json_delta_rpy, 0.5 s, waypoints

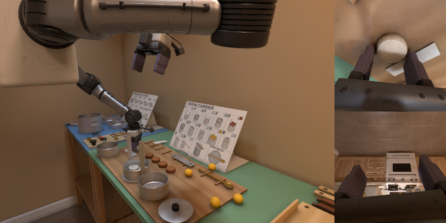R 277 -196 1332, -36 0 -93, 18 -98 -7, 94. L 431 262 895, 1 -1 -100, -76 -65 0, 56. Base. Camera -31 -741 1331, 55 81 -21, 82 -57 -3

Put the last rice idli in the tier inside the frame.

{"right": {"position": {"x": 0.2, "y": 0.0, "z": 0.1}}, "left": {"position": {"x": 0.0, "y": 0.0, "z": 1.1}, "grip": 0.55}, "base": {"forward": 0.0, "left": -0.1, "turn_left": 0.0}}
